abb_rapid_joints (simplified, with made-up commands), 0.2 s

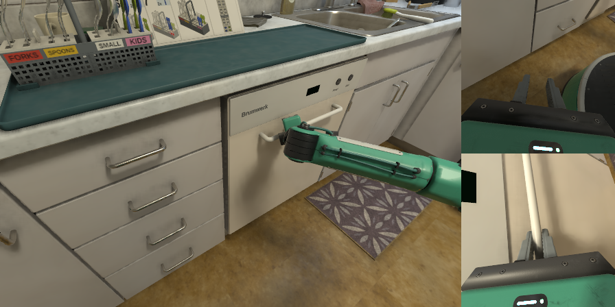R joints 72 46 -80 111 13 -79 -28, 714 -239 694, 88 -20 -43, -47 -27 -84, 16. L joints 25 92 -130 123 -87 -60 -40, 129 432 409, 72 -20 -66, -26 -97 1, 31. Torso joints 309. Base. Head -3 41. Camera 137 -4 1108, 75 -4 -66, -6 -100 0
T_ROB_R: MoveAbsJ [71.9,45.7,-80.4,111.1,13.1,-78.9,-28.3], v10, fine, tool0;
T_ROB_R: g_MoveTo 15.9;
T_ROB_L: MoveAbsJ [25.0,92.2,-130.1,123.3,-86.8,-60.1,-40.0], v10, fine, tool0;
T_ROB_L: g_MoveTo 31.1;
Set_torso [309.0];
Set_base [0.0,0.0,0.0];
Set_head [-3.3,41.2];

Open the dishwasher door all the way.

T_ROB_R: MoveAbsJ [71.9,46.1,-80.4,111.6,13.1,-78.9,-28.4], v10, fine, tool0;
T_ROB_R: g_MoveTo 0.1;
Set_base [-0.1,0.0,0.0];
